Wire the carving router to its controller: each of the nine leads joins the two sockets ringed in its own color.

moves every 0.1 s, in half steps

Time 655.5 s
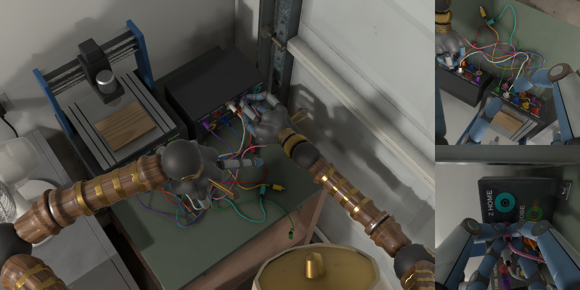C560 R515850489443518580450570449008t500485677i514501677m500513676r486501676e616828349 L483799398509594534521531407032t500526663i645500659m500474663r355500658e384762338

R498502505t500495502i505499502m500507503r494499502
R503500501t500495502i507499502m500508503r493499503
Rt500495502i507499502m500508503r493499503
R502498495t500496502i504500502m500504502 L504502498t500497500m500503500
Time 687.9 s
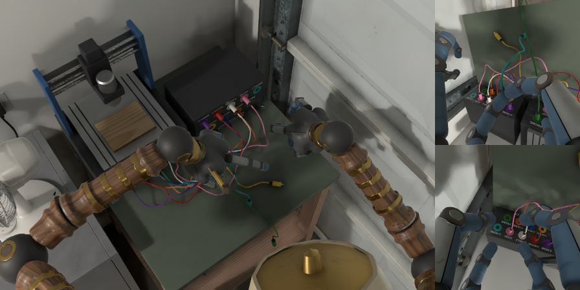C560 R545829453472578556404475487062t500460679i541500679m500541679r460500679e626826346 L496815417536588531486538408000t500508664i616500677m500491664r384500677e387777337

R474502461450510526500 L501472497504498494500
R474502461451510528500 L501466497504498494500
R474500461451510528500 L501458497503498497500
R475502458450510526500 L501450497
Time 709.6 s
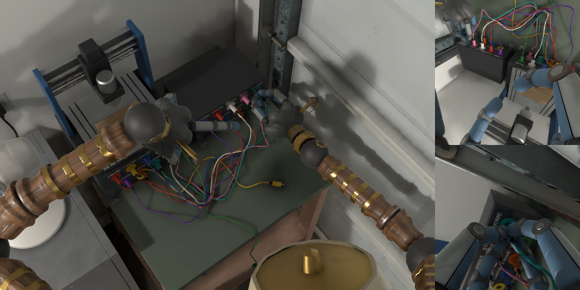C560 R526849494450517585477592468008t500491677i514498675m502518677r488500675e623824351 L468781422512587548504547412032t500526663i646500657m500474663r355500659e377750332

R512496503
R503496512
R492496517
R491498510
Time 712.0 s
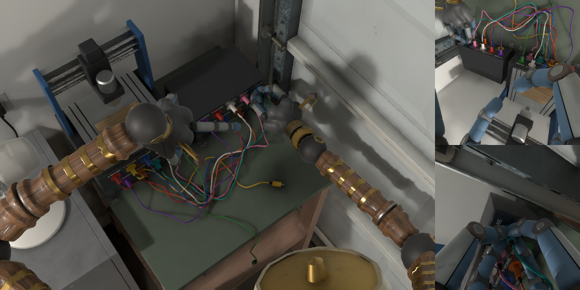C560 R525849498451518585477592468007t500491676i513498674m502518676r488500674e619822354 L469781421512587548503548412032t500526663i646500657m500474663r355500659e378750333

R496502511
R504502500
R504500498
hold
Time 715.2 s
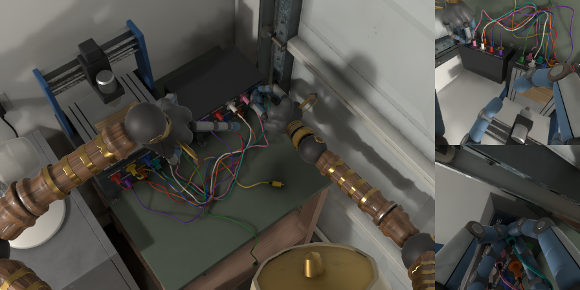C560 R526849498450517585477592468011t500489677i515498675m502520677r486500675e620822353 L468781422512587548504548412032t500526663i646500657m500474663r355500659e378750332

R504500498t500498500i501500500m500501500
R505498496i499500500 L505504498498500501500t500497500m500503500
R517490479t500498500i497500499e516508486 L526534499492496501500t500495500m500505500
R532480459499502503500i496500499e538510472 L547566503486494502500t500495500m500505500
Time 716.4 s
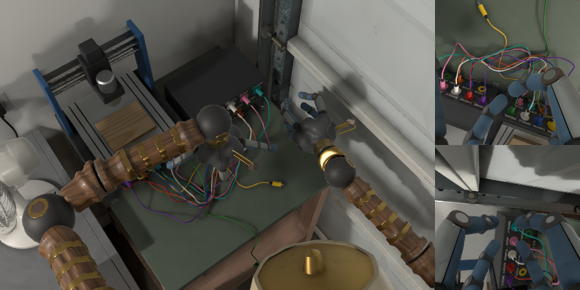C560 R552830471470524592450578463054t500464679i534500678m500538679r466500679e638832329 L496825424503598519515519403011t500516662i643500660m500485661r358500662e403765356

R574466439482530523500m500506500 L554580504484492503500t500501501i503500497m500497502r495500496e567532538
R574466439481530521500t500497500i504500500m500501500 L554578504485492500500t500501501e567534534
R574466439481530521500m500499500 L555576506487494499500m500498502e568536529
R569468443483528521500 L555574506487494501500e571536528
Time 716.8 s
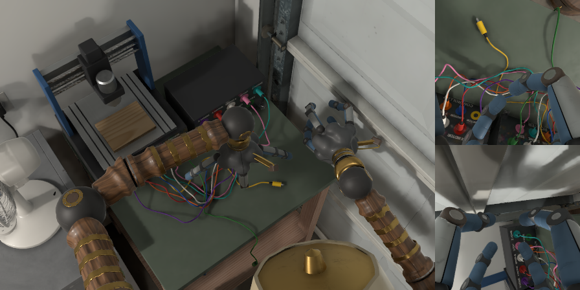C560 R569823458486533593430563467062t500460679i540500679m500541679r460500679e636840316 L508843426501600507520507402014t500517663i646500658m500483663r354500658e417772363

R543480464490518513500 L554570504487494501500e575536526
R514494487495508504500 L552562503487494501500e571530521
L531538502
hold
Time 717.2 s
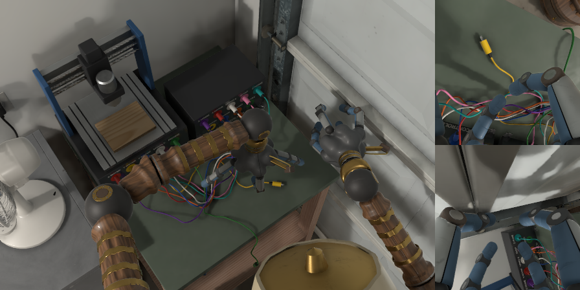C560 R573822455490536593426559469062t500460679i540500679m500541679r460500679e635842313 L517854426500600499523499403014t500517663i646500658m500483663r354500657e431778367

hold
hold
hold
hold
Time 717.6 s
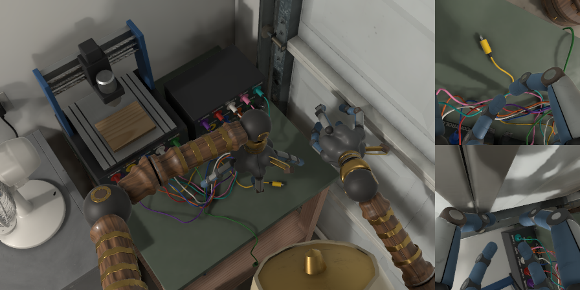C560 R573822455490536593426559469062t500460679i540500679m500541679r460500679e634842313 L517854426500600500523500403014t500517663i646500658m500483663r354500657e430778367

L498498501
R497498499
hold
hold
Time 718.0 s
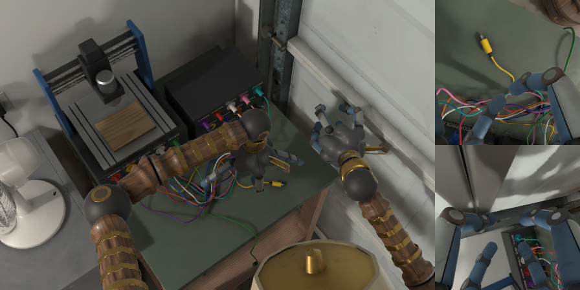C560 R573822455490536593426559469062t500460679i540500679m500541679r460500679e634842313 L517854427500600500523500403014t500517663i646500658m500483663r354500657e431778367

hold
hold
hold
L497524499t500502500m500498500
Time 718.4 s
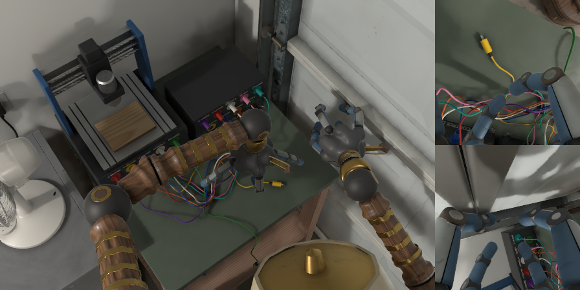C560 R573822455490536593426559469062t500460679i540500679m500541679r460500679e634842313 L517854427500600500523500403014t500517663i646500658m500483663r354500657e431778367

L497550499t500507500m500493500
L499558498t500507500
L499554498e514524498
L499546498e513518499
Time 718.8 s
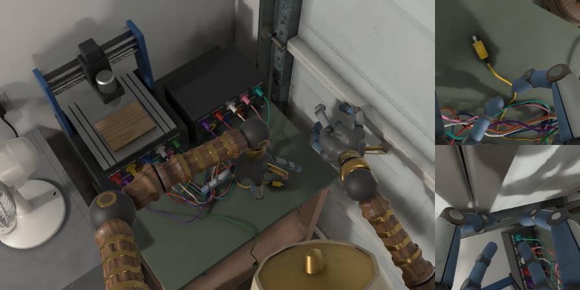C560 R573822455490536593426559469062t500460679i540500679m500541679r460500679e634842314 L517867427500600500523500403028t500524663i646500658m500477663r354500657e432784366

L499540498e512520497
L499532498e509518496
L499526498
L499514498
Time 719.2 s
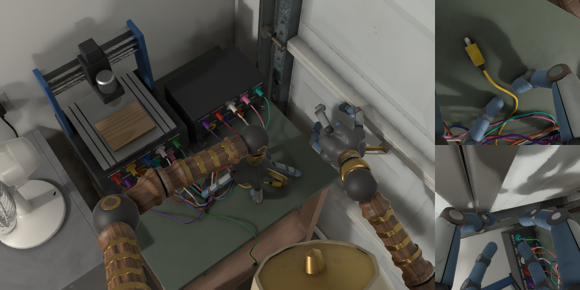C560 R573822455490536593426559469062t500460679i540500679m500541679r460500679e634842314 L517874427500600500523500403028t500524663i646500658m500476663r353500656e434787365

hold
Lm500499500r502500501
Lt500497500m500503500
Lt500495500m500505500
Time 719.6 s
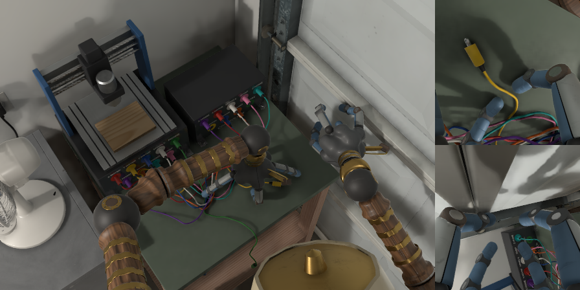C560 R573822455490536593426559469062t500460679i540500679m500541679r460500679e634842314 L517874427500600500523500403025t500522662i646500658m500478663r353500656e434787365

Lr501500502
Lt500496500m500505500
Lt500496500m500505500
Lt500496500
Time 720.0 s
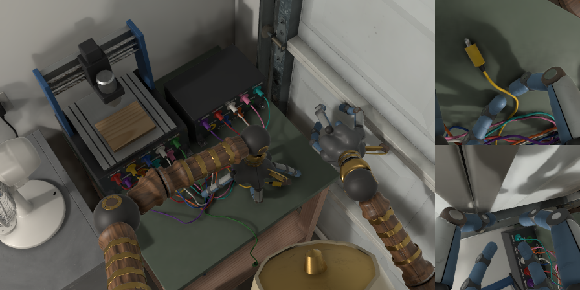C560 R573822455490536593426559469062t500460679i540500679m500541679r460500679e634842314 L517874427500600500523500403013t500517662i646500658m500484662r352500656e434787365

L497500497t500496500m500504500
Lt500496501m500504501
Lt500496501m500504501
Lt500496500m500505500
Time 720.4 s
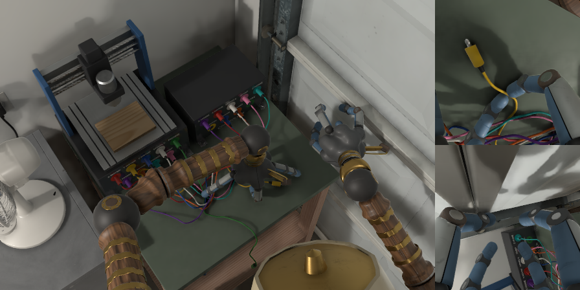C560 R573822455490536593426559469062t500460679i540500679m500541679r460500679e634842314 L517874427500600500523500403003t500511663i646500658m500489663r353500656e434787365

Lt500495500m500505500
Lt500495500m500505500
Lt500495500m500506501
Lt500498498m500504497
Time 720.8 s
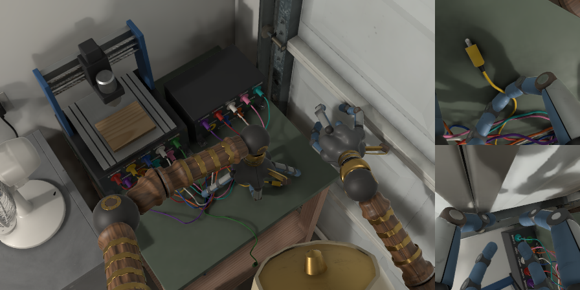C560 R573822455490536593426559469062t500460679i540500679m500541679r460500679e634842314 L517873427500600501523501403000t500509665i646500658m500491665r353500657e434787365

Lt500494495i495500504m500509493r505500504
Lt500491492i492500506m500514489r507500506
Lt500490493i492500506m500514490r507500506
Li492500506r507500506
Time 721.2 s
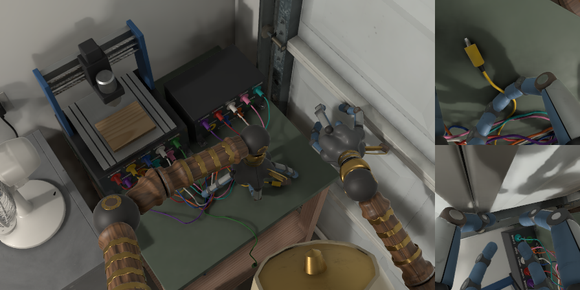C560 R573822455490536593426559469062t500460679i540500679m500541679r460500679e634842314 L517874427499600500523500403000t500507663i639500663m500493663r354500658e434787365

Li492500506r507500506
Li492500505m500513490r508500506
Li492500505
Li492500505r508500506
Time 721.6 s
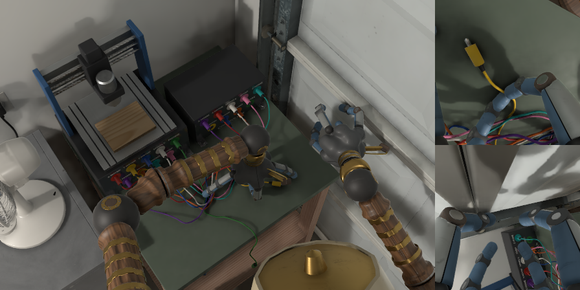C560 R573822455490536593426559469062t500460679i540500679m500541679r460500679e634842314 L517873427500600500523500403000t500507663i635500665m500493663r355500658e434787365

R501488493 L501500497i492500505
R510464483 L507488497i492500505
R517442473 L514478496500498500500i492500505r508500506
R519434470 L522476495500494500500i493500504r508500506
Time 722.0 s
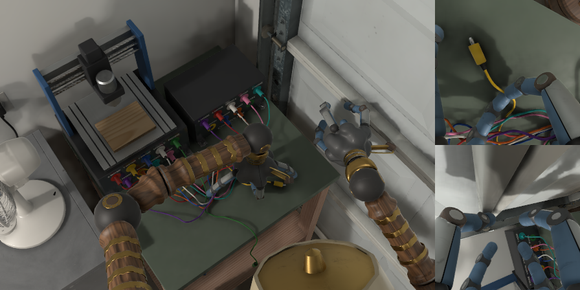C560 R576813452490536593426559469062t500460679i540500679m500541679r460500679e637840314 L519871427500600500524500403000t500507663i628500670m500493663r362500664e435786366

R519434470 L529480496499492498500i494500504r508500506
R518436470 L536486497499490498500i494500503r508500505
R515446474 L540490497500488500500i494500503r508500505e536494513
R507470486 L544494496502486499500i494500503r508500505e539494514
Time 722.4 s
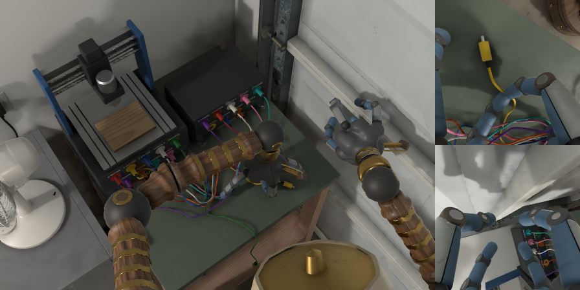C560 R579801446490536593426559469062t500460679i540500679m500541679r460500679e643836317 L527868427500600500532500405000t500507663i620500674m500493663r372500670e441786368

L544496496502486499500r507500504
L542498497500486500500i496500502r508500504
L540500497500486500500i497500502r507500504
L536506497502490499500r506500503
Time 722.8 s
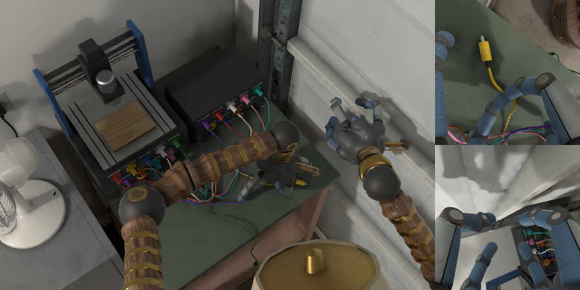C560 R579801446490536593426559469062t500460679i540500679m500541679r460500679e643835317 L537869426500600500542500409000t500507663i616500677m500493663r379499674e449786370

L525512498502492499500r506501503
L515518495
L507520497500496500500t500493494i502500499m500512491r503501502
L503512497t500500496i509500496m500504494r493501497
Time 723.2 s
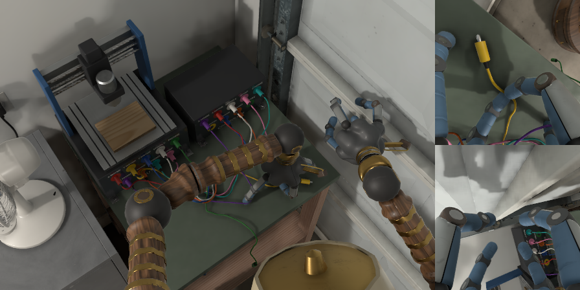C560 R579801446490536593426559469062t500460679i540500679m500541679r460500679e643835317 L540871426501600501545500411000t500507663i616500677m500493663r378498674e452788369

Lt500509499i522500487m500492498r490502495
Lt500511500i519500489m500486501r485502490
R499498498 Lt500512501i513500491m500487501r486502490
Lt500507501i513500490r485502488
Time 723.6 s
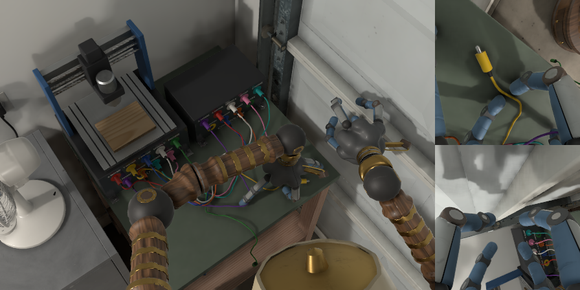C560 R580801446490536593426559469062t500460679i540500679m500541679r460500679e643835317 L540873426500600500545500411020t500520663i636500665m500480662r360499663e453788369

Lt500502500m500497500r486502488
Lr490501490
Li503500498m500501500r494501494
hold
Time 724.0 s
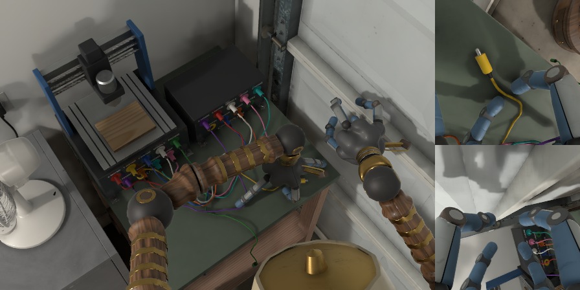C560 R579801446490536593426559469062t500460679i540500679m500541679r460500679e643835317 L540873426500600500545500411022t500521663i646500657m500479662r350500653e453788369

hold
Lr501500500
L498488496r503500503
L497464497500502500500e494480507
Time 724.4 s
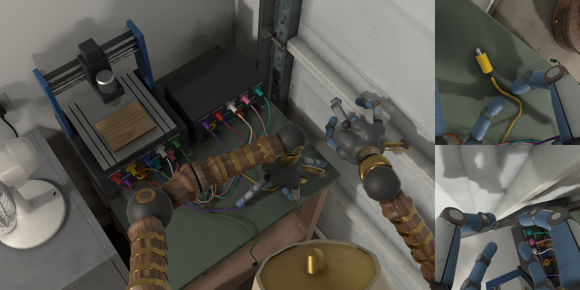C560 R579801446490536593426559469062t500460679i540500679m500541679r460500679e643835317 L540871426500600500545500411022t500521663i646500657m500479662r352500656e453788370

L490444498500504500500r501500500e487468510
L482438495500510500500r499500499
L471444493500516500500t500496500m500504500r500499500
L457452493500522500500t500499499i499500501m500502499r499500499
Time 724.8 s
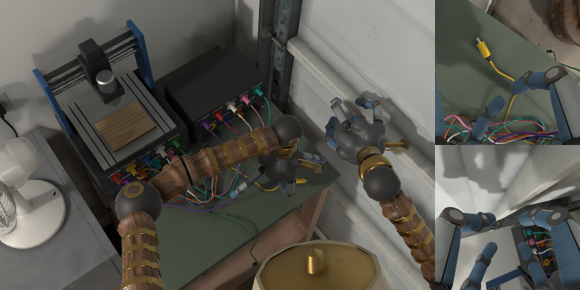C560 R579801446490536593426559469062t500460679i540500679m500541679r460500679e643835317 L535859425500600501536501407018t500519662i646500657m500481663r355500658e447782371

L448454492500528500500t500499500i499500500m500501500r499500499
L441458491498534501500t500499500m500501500r499500499e449474494
L438460488498536501500t500496498i499500501m500505497r501500500e447472493
L436460489498536501500t500498501i504500497m500502501r498500498e445474489
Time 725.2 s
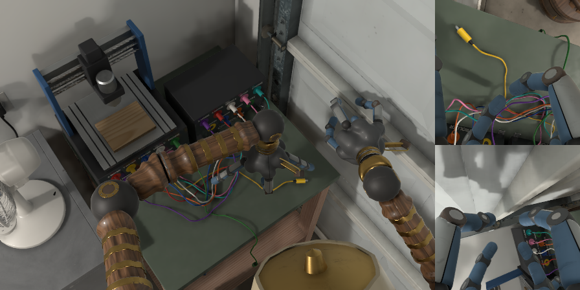C560 R579801446490536593426559469062t500460679i540500679m500541679r460500679e643835317 L523849424500600501511501401013t500516661i642500662m500484661r358500662e435776369

L445468489498532501500t500498499i504500497m500503498r498500498e456482489
L469482494t500501502i503500497m500499502r495500495e481490495
Lt500501501i502500498
hold
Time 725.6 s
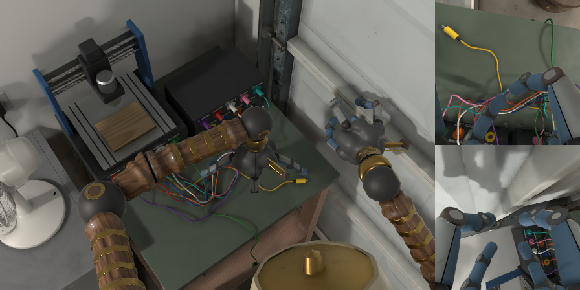C560 R579801446490536593426559469062t500460679i540500679m500541679r460500679e643836317 L517846423500600500500500400013t500517663i645500658m500484663r359500662e428774368

L502500499500500500500
Lr495500496
L498498496
hold
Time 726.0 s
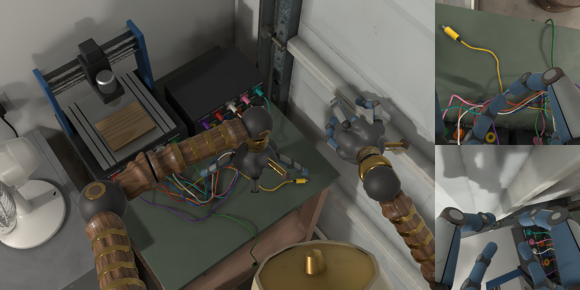C560 R579801446490536593426559469062t500460679i540500679m500541679r460500679e643835318 L517846423500600500500500400014t500517663i645500658m500484663r357500660e428774368

Lr496500497
R498498496
L498498496
Lr499500499
hold
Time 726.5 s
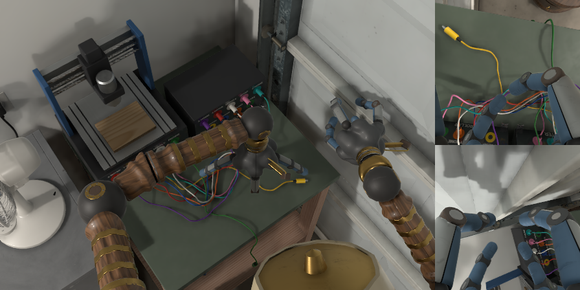C560 R579801446490536593426559469062t500460679i540500679m500541679r460500679e643836317 L517846423500600500500500400014t500517663i645500658m500484663r354500657e428774368

hold
R478524484486506517500 L495508513500524500500
R456552469472512536500 L491518528500548500500
R447562464468516542500 L488522532500554500500e514494507
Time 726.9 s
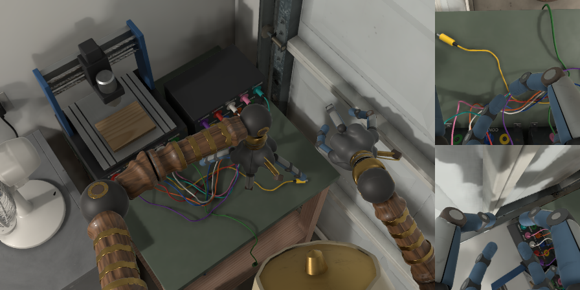C560 R573809442488546588415541467062t500459679i540500679m500541679r460500679e637839318 L516849427500600500477500403014t500517663i645500658m500484663r354500657e429774368

R449562463468516542500 L488522532500554500500e514490507
R453562464468514542500 L488520532502556499500
R457558467469514540500 L489518529502552499500
R472534477480508524500 L495510518500532500500
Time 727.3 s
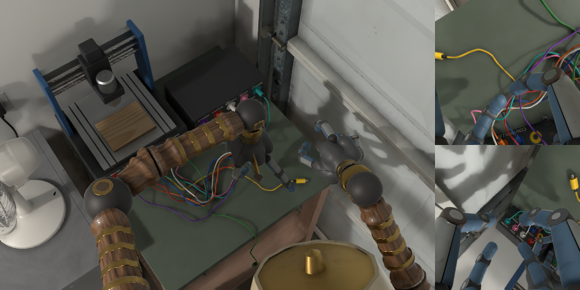C560 R563822435481560578404506472062t500459679i540500679m500541679r460500679e624846314 L514854434500600499442500419014t500517663i645500658m500484663r354500657e432773369

R490510491
hold
hold
hold
hold
